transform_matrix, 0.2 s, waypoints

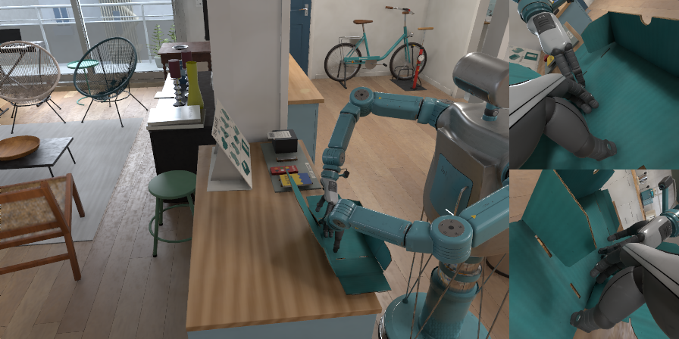R 546 -90 882, 40 1 -92, -3 100 0, 62, tips 15 8 124, 21 85 126, 5 85 126. L 540 52 878, 1 0 -100, -2 100 0, 60, tips 14 -10 125, 21 -84 126, 4 -86 125. Base. Camera 877 1012 1737, -7 -86 -50, -100 9 -2
right matrix: -0.915 -0.025 0.403 0.546 -0.022 1.000 0.012 -0.090 -0.403 0.002 -0.915 0.882; gripper: 0.062; thumb: 0.015 0.008 0.124; index: 0.021 0.085 0.126; middle: 0.005 0.085 0.126
left matrix: -1.000 -0.021 0.009 0.540 -0.021 1.000 -0.001 0.052 -0.009 -0.001 -1.000 0.878; gripper: 0.060; thumb: 0.014 -0.010 0.125; index: 0.021 -0.084 0.126; middle: 0.004 -0.086 0.125
base: 0.000 0.000 0.000

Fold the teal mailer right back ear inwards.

right matrix: -0.932 -0.019 0.363 0.545 -0.018 1.000 0.007 -0.106 -0.363 0.000 -0.932 0.882; thumb: 0.016 0.008 0.124
left matrix: -1.000 -0.022 -0.001 0.539 -0.022 1.000 0.018 0.055 0.000 0.018 -1.000 0.862; gripper: 0.063; thumb: 0.014 -0.011 0.125; index: 0.021 -0.085 0.126; middle: 0.003 -0.091 0.127
